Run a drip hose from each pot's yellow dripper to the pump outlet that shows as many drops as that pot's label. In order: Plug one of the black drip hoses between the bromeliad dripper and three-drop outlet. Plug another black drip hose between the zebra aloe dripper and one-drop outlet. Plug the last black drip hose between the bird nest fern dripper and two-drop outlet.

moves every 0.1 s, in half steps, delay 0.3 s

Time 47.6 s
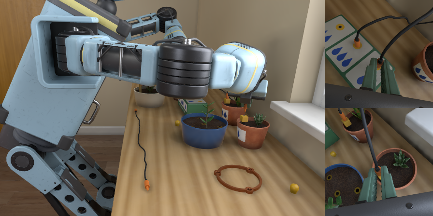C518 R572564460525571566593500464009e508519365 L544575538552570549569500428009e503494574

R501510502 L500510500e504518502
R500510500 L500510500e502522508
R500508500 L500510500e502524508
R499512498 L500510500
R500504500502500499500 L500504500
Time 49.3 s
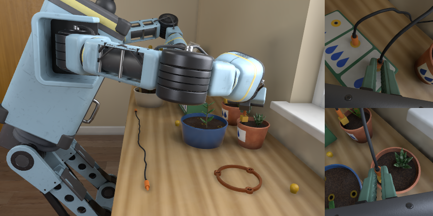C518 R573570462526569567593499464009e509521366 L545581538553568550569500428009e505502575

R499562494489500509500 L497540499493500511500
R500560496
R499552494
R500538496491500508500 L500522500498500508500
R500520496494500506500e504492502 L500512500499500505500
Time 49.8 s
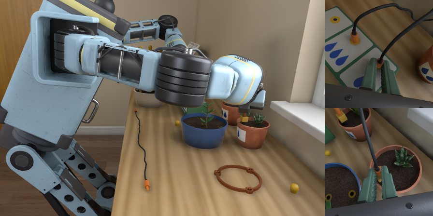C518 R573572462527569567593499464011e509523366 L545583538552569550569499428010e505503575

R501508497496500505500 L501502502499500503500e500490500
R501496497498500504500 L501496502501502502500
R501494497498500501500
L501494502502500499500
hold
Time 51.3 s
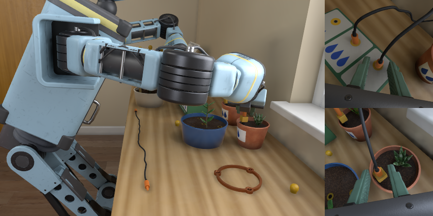C518 R573571461525570567593500464033e509522366 L545581538552569550569500428033e505502575

R487464470494498501500 L476462479502504508500
R489476477488496503500 L480472486503510512500
R493488483480496502500 L484484493505516520500e490472503
R495498491478494501500 L488490500507520524500e490478506
R496502493476492502500 L489494502508524525500e490486511
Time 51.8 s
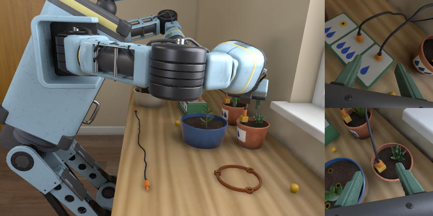C518 R570562454525572565594499465061e505518361 L539572533551570549567504426061e504497574

R497504490474492503500 L489496502509524527500e491490512
R498502492474492503500 L488494500509524527500e491484508
R497504490474494503500e517472525 L489494502509524527500
R495502491473494502500 L489494502509524527500
R495502491473492502500 L489496502509524527500
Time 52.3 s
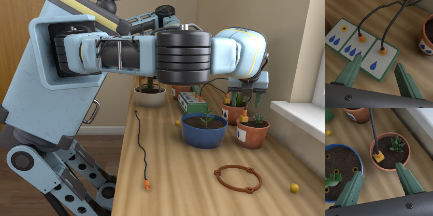C518 R569562451519585548596494472061e507512364 L536570533543578545547523415061e502492576

R497502490474492503500 L489496502509524527500
R498502492474492503500 L489494502509524527500
R498500492473494502500 L488494503507524528500
R497502490474494503500 L489494504508524525500
R495500491476494502500 L490494503507522524500
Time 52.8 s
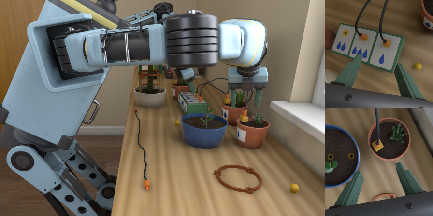C518 R568562448515595527598491480061e512506371 L533568533532584543519539410061e500489578

R496500493480494502500 L491494501508518521500
R499500494487496501500 L494496501505512516500
R500500496491498501500 L496498500502508508500
R500500500 L498500501
hold
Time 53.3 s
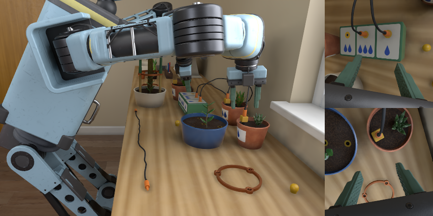C518 R567562446511599507599489488061e515502378 L530567534522587544491546412061e499488578

hold
hold
B497499500
B489495500
B477489500
B465484500
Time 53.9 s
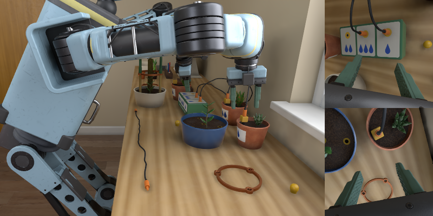C518 R567562446511599505599489489061e516501380 L530566534521587544488547412061e499488579

B456479500
B449476500
B445474500
B443474500
B445474500
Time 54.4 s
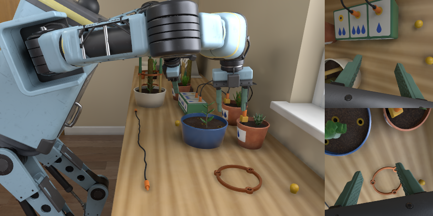C518 R551562437511599505599489489061e503501372 L514566525521588544488546412061e486488571

B449476500
B456480500
B465484500
B476489500
B488494500
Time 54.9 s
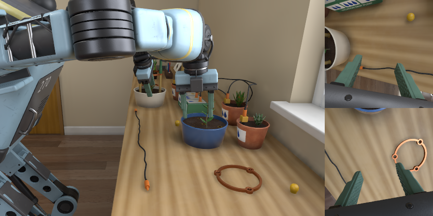C518 R523562419512599505599489489061e475501354 L486566507521587544489547412061e458488554

hold
hold
hold
hold
hold
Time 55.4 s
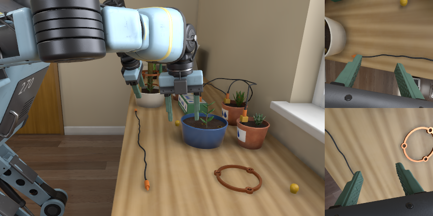C518 R515562414512599505599489489061e464501348 L478566503521587544488547412061e447488547

hold
hold
R496502498496500500500 L500502504502504503500
R492506493491498501500 L497504511502508508500
R488512491487498501500 L495508519504512514500
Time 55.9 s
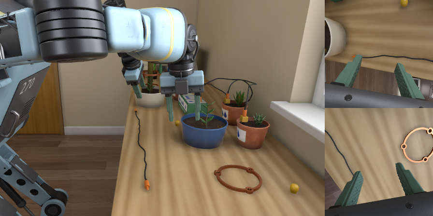C518 R515562415511599505599489489061e464501348 L478566503521587544488547412061e447488547

R485516486480498502500 L494512525507518519500
R480518482477496504500 L494514529509522523500
R479518480474494503500 L493514532508522525500
R477520481474496503500 L491514533508522525500
R477520481474496503500 L491514533510524524500
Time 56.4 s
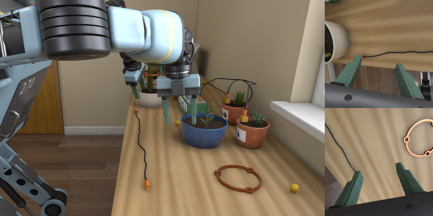C518 R512565412510599493599489492061e465501350 L477568507516588545473548417061e446489549

R477518481474496503500 L492514535510524524500
R477518481474496503500e508490525 L492514535509524527500
R477518481474496503500e508492525 L492514535509524527500
R479518480476496502500 L494514534510522524500
R477520481476496502500 L492516535510522524500
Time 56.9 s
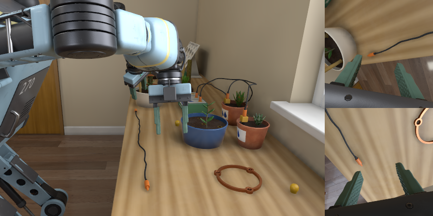C518 R506570406508595470600491499061e467500355 L475572516505586550444544430061e445492553

R478522483478494501500 L491518536508524525500e497502506
R479526484480494502500 L490522538508524525500
R479528484481496504500 L490522538508524525500
R479528484483496503500 L488524539508522525500
R479528484483494503500 L488526539508522525500
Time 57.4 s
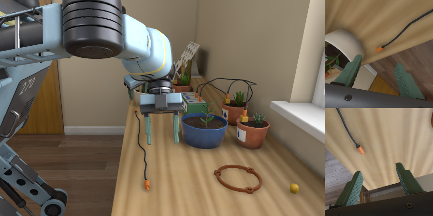C518 R500575402508587451600493505061e469500360 L473576525497583556423534446061e445494555

R479528484483494503500 L489526541508524525500
R479528484485494502500 L489524541508524525500
R480526486485496502500 L490522538509522523500
R483524487485496502500 L491522533508520521500
R487518489489496502500 L495516526506514518500
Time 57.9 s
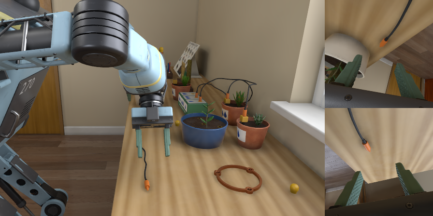C518 R494583397509577437599497511061e471504365 L470584537490576564406514469061e444498557

R492512493494498501500 L496510516503510510500
hold
L498502501501502502500
hold
hold
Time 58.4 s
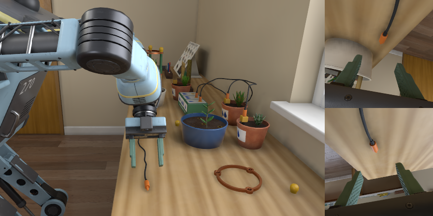C518 R491588394510571430599500514061e472508368 L468588544489571570401501483061e444501559

R500514500500498500461e501502506 L502514499500498500462
R498530501e502502508 L502528499e505526501
R498546501e504526511 L503542498e505550509
R500554500 L502550499499500498500e505554504
R500546500 L502546499e504540500
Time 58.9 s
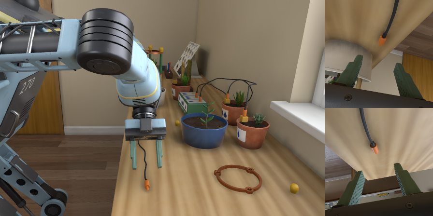C518 R490590394511571430599500515048e472508368 L468590544488570570401500483051e445502558

R499534498 L502534499e506524494
R499522498 L500522500
R500512500 L500512500
hold
hold
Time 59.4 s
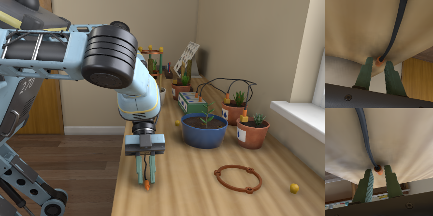C518 R490601394511571430599500515022e473515371 L468601544488571570401501483023e446512558

R500510500501500502478 L500506500498500501477
hold
hold
hold
hold
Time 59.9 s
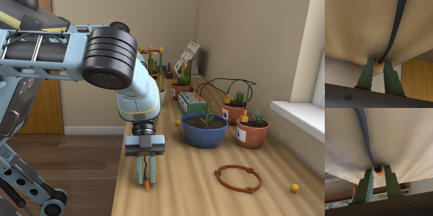C518 R490601394510570429599500515014e474516372 L468601544488571570401500483013e447513558

hold
R500500500 L500496500
R498488501 L500484500
R495464503 L496460498
R491440505 L494440494
R492422507 L498424492
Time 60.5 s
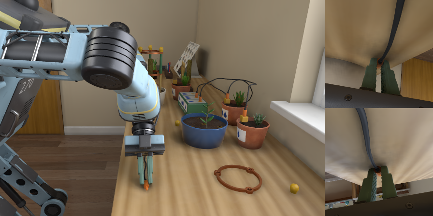C518 R490601394510570429599500515011e474516372 L468601543488571570401500483009e447513558

R496414509502500499500 L507414492
R500414521505502497500e490444494 L519408493495500499500e479442508
R500420532510504497500e490448499 L526408494489498497500e475444512
R500434551519508493500e492462502 L535414496480498493500e465452523
R499450566527512491500e495476503 L539424500472498488500
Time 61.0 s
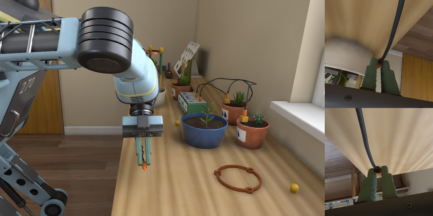C518 R489585396511571431599500515011e472506368 L468584542489571569401501483009e443504561

R501458573532514491500e496480505 L545428502467496487500
R500462576533516490500e497482511 L545428502465496488500
R501462578532516488500 L545428502465496488500
R501462578534514487500 L547426501466496485500
R500464579535514489500 L547428501467496487500
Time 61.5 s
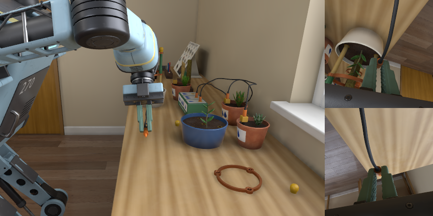C518 R488568410510583445599491506011e470496368 L478562541493585553402504480009e433492568

R501462578533516490500 L546426499467498487500
R501460578533516490500e497484515 L546426499464498486500
R501460578535514489500e495480512 L545426502464496486500
R502460575532514488500e497486511 L542428501467496487500
R503464568531512489500 L541432499471496489500
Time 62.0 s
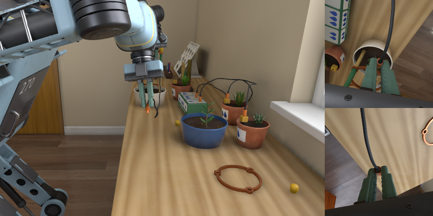C518 R489558432514595471597482487011e470493371 L490542541502597523404508475009e426489573

R502474552524510493500 L532450500479498492500
R500482532516506495500 L521468500485498495500
R500492516 L509484499
L502496499499500498500e497494499
R500500500500500500500 L500502500499500498500e496494500
